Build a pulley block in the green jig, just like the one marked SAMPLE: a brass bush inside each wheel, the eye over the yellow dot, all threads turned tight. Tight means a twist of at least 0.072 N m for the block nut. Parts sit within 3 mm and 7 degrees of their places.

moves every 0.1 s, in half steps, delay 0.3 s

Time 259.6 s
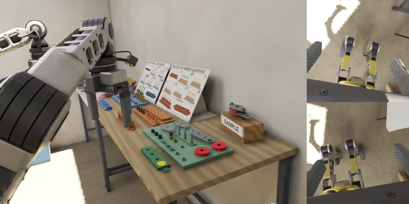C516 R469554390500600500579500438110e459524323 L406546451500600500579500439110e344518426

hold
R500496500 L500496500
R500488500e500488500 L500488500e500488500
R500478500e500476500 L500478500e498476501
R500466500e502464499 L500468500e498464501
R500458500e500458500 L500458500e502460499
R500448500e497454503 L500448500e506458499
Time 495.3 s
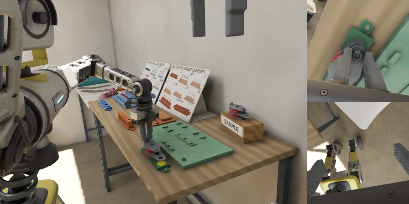C516 R523506339500600500518500402110e471477297 L486605471500600500568500574020e429531511

L500500500501382497500
L500500500500382500500e504496498
L500500500500382500500
L500500500500380500500
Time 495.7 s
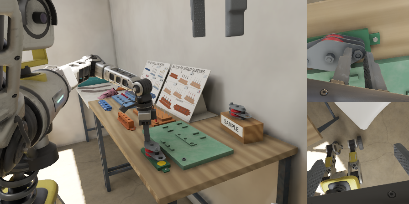C516 R523506339500600500518500402110e471477297 L486605471500600500487500599020e429531512

L500500500500380500500
L500500500502382499500
L500500500502382499500e504496498
L500500500500390500480
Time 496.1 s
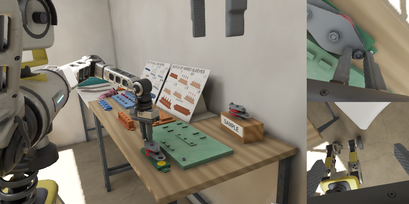C516 R523506339500600500518500402110e471477297 L486605471500600500416500554020e429531512

L500500500500430500500
L500500500500474500500
hold
L500500500500508500500
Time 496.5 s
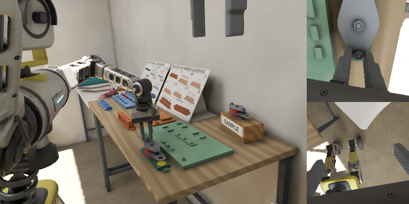C516 R523506339500600500518500402110e471477297 L486605471500600500404500472013e429531512

L500500500500548500500
L500500500500592500500
L500500500500614500500e500496500
L500500500498618501500
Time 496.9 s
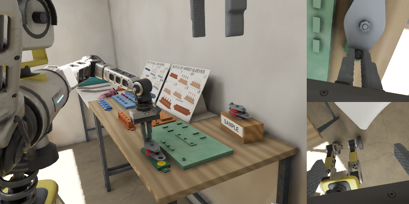C516 R523506340500600500518500402110e471477297 L486605471500600500408500462012e429531512

L500500500498618501500
L500500500500618500500
L500500500500620500500e500496500
L500500500500620500500
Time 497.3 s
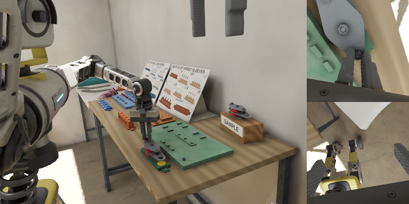C516 R523506340500600500518500402110e471477297 L486605471500600500407500537012e429531512

L500500500500618500500
L500500500500618500500
L500500500500618500500e500494500
L500500500498618501500
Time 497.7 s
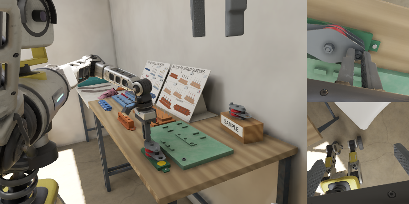C516 R523506340500600500518500402110e471477297 L486605471500600500459500591012e429531512

L500502500501618502500
L500502500501618502500
L501500502500620500500
L501500502498620501500e501496497
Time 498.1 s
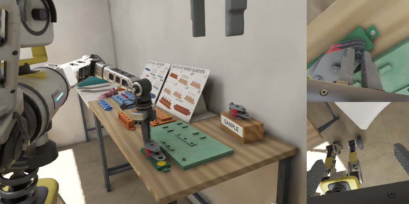C516 R523506340500600500518500402110e471476296 L486605471500600500553500585012e429530512

L500502500498618501500
L500500500500618500500
L500500500500618500500
L500502500501618502500e503494501
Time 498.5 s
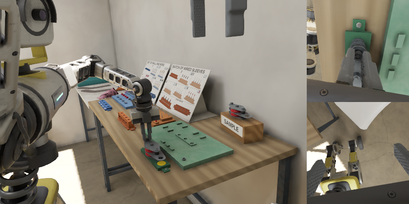C516 R523506339500600500518500402110e471477297 L486605471500600500597500525012e429530512

L501502502501618502500
L501500502500618500500
L501500502500618500500
L501502502500612500500e502494499
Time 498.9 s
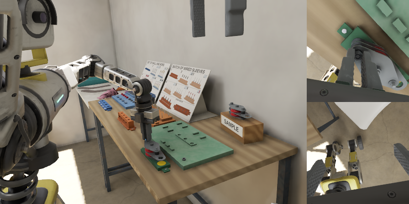C516 R523506340500600500518500402110e471477297 L486605471500600500575500434012e429530511

L501502502501570502500
L501500502503526501500
hold
hold
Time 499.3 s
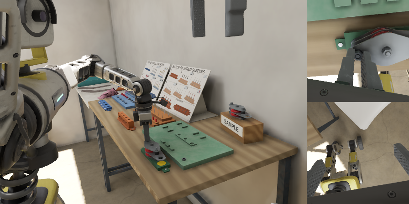C516 R523506339500600500518500402110e471477297 L486606471500600499499499400012e429530511

L500500500500500500510
L501500502500500500508
hold
hold
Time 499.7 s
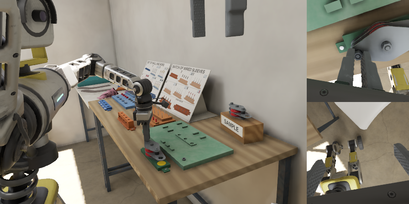C516 R523506339500600500518500402110e471477297 L486606471500600500487500401012e430529511

L499500498500492500500
L499500498500452500500
L500500500502408499500
L500502500502386499500
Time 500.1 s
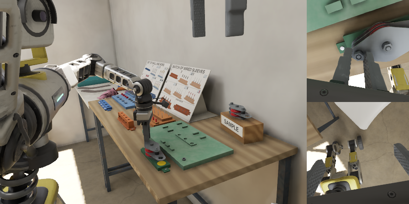C516 R523506340500600500518500402110e471477297 L486606472500600500487500401020e430529511

L500500500499382498500e499500498
L500500500499380498500
L500498500502382499500
L500500500500382500500
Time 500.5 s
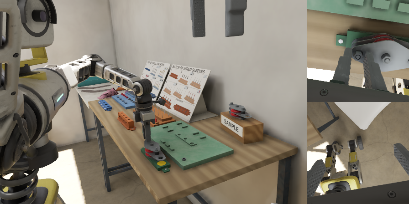C516 R523506340500600500518500402110e471477297 L486606471500600501532501405020e430530511

L499502498500382500500e502498499
L500500500500380500500
L500498500502382499500
L500500500502382499500
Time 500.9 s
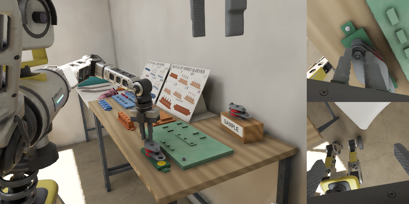C516 R523506339500600500518500402110e471477297 L486606471500600500596500474020e430531511

L500502500501382497500e500498500
L500500500501382497500
L499500498500382500500
L500500500500380500500
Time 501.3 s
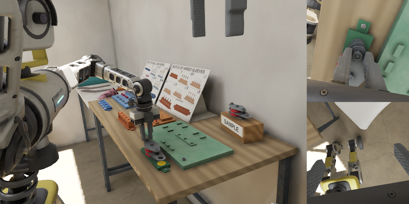C516 R523506339500600500518500402110e471477297 L486606471500600500588500548020e430531511

L501500502500380500500
L500500500502382499500e502496499
L500500500502382499500
L502500499501382497500
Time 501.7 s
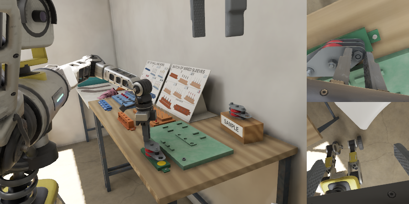C516 R523506339500600500518500402110e471477297 L486606471500600500509500600020e429531512

L500500500500382500500
L500500500500382500500e502498499
L500500500500382500500
L500500500502382499500
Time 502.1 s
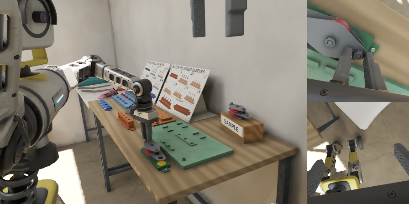C516 R523506339500600500518500402110e471477297 L486606471500600500437500578020e429531512

L498500501500390500480
L500500500500430500500
L500500500500472500500
hold
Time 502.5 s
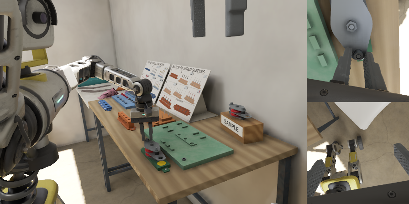C516 R523506339500600500518500402110e471477297 L486606471500600500400500503020e429531512

L500500500500508500500
L500500500500550500500e504492498
L500500500500594500500
L500500500500614500500
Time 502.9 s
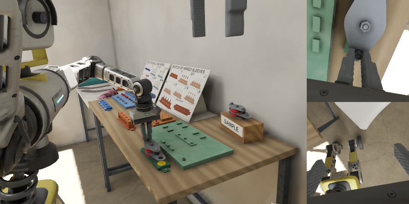C516 R523506340500600500518500402110e471477297 L486606471500600500408500461012e429532512

L500500500500618500500
L500500500498618501500
L500500500498618501500e500494500
L500500500500618500500
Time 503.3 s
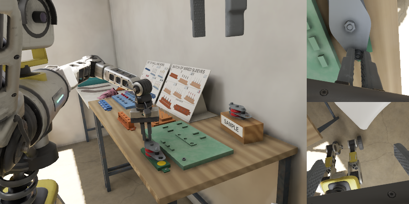C516 R523506339500600500518500402110e471477297 L486606471500600500401500516012e429531512

L500500500500618500500
L500500500500618500500
L500500500500618500500e500496500
L500500500500620500500
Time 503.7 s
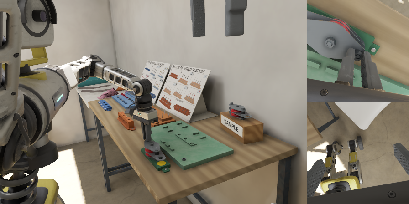C516 R523506340500600500518500402110e471477297 L486606471500600500449500586012e429531512

L500500500501620502500
L501500502501618502500
L501500502500618500500e501496497
L501500502500618500500
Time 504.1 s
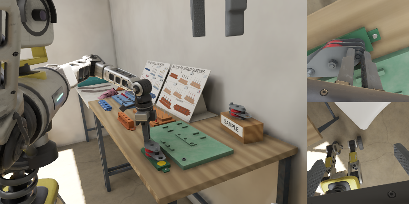C516 R523506340500600500518500402110e471476297 L486606471500600500533500594012e429531512

L500500500500618500500
L501500502500618500500
L501500502500618500500e504494498
L501500502500618500500
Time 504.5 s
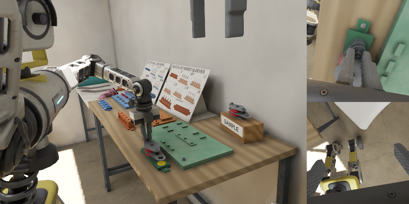C516 R523506339500600500518500402110e471478297 L486606471500600500589500545012e430530511

L501500502500620500500
L500500500500620500500
L500500500500618500500e505496497
L501500502500618500500
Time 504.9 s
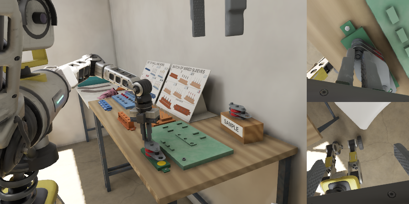C516 R523506339500600500518500402110e471477297 L486606471500600500592500461012e430530511

L501500502500610500500
L500500500500570500500
hold
L500500500502504499500
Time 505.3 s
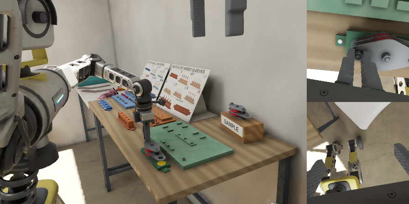C516 R523506339500600500518500402110e471477297 L486606471500600500519500402012e430530511

hold
hold
L501500502500500500510
L501500502500500500508
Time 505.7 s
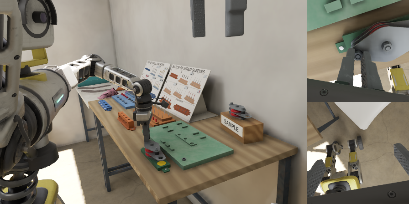C516 R523506339500600500518500402110e471477297 L486606471500600500488500401012e429530511

hold
hold
L499500498500492500500
L499500498500452500500
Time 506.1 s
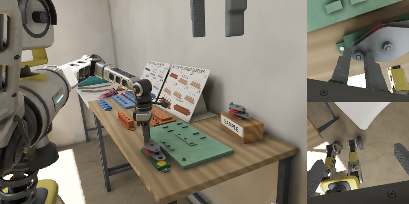C516 R523506339500600500518500402110e471477297 L486606471500600500488500401020e429530511

L500500500500408500500e504496498
L500500500500386500500
L500500500500382500500
L500502500500382500500
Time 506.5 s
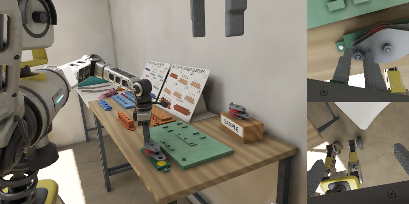C516 R523506340500600500518500402110e471477297 L486606471500600500502500400020e429530511

L500500500502382499500
L500500500502382499500e502496499
L500500500499382498500
L500500500499382498500
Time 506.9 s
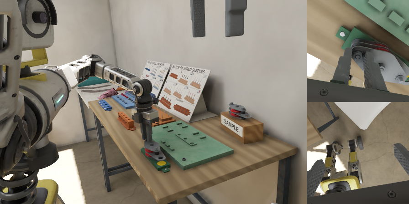C516 R523506339500600500518500402110e471477297 L486606471500600500569500428020e430530511

L500500500500382500500
L500500500502382499500e504498498
L500500500502380499500
L499500498500380500500
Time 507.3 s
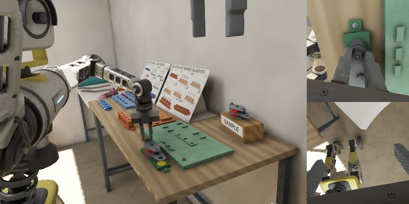C516 R523506339500600500518500402110e471477297 L486606471500600500599500517020e429531511

L500500500500382500500
L500500500502382499500e499498503
L500500500502382499500
L500500500499382498500
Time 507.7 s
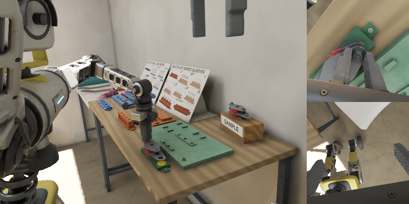C516 R523506339500600500518500402110e471478297 L486606471500600500550500587020e430531511

L500500500501382497500
L500500500502382499500e500498500
L500500500500382500500
L502500499500382500500
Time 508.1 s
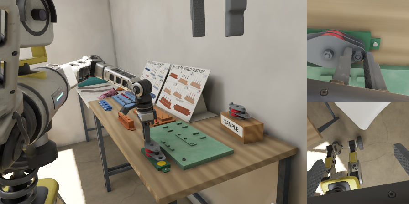C516 R523506339500600500518500402110e471476296 L486606471500600500466500594020e429531512

L500500500500380500500e500498500
L500500500502380499500
L500500500502390499480
L500500500500432500500
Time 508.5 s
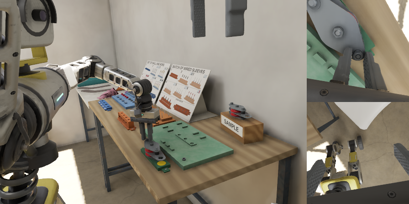C516 R523506339500600500518500402110e471476297 L486606471500600500406500535020e429532512

L501500502500474500500
hold
L500500500500508500500
L500500500500548500500
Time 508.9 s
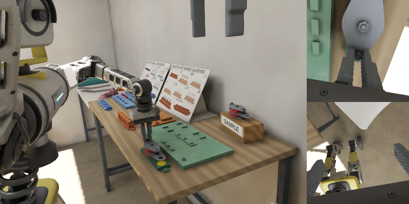C516 R523506339500600500518500402110e471476296 L486606471500600500406500466013e429532512

Re500502500 L500500500500592500500e500494500
L500500500498614501500
L500500500498618501500
L500500500500618500500
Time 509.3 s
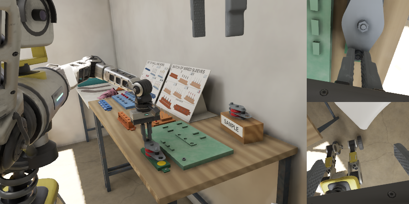C516 R523506340500600500518500402110e471476296 L486606471500600500403500475012e429532512

L500500500500618500500
L500500500500620500500e500494500
L500500500500620500500
L500500500500618500500
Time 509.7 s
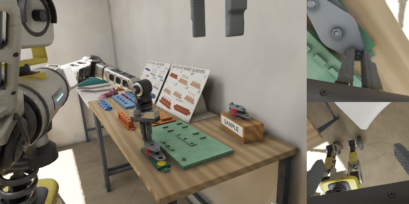C516 R523506340500600500518500402110e471477297 L486606471500600500417500556012e429532512

L500500500501618502500
L500500500501618502500e502496499
L500500500500618500500
L500500500498618501500
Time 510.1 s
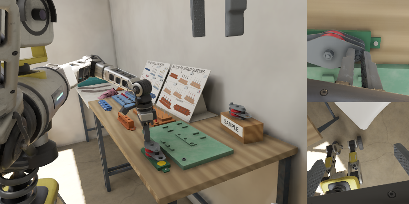C516 R523506340500600500518500402110e471476296 L486606471500600500479500598012e429531512

L501500502498620501500e498496501
L500500500500620500500
L500500500500618500500
L500500500500618500500
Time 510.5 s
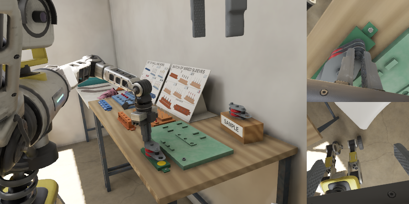C516 R523506339500600500518500402110e471477297 L486606471500600500570500572012e429531512

L501500502500618500500e503494497
Re499502503 L500500500500618500500
L500500500501618502500
L500500500501618502500
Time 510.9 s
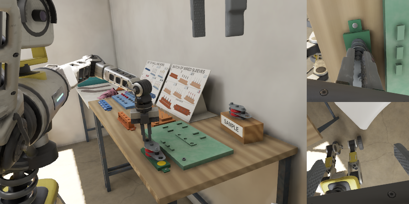C516 R523506340500600500518500402110e471477297 L486606471500600500600500493012e429531512

L500500500500618500500
L500500500498620501500
L500500500501612502500
L500500500501570502500
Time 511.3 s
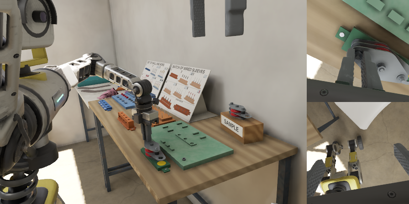C516 R523506340500600500518500402110e471477297 L486606471500600500567500426012e430529511

L500500500500526500500
hold
hold
L500500500500534500500
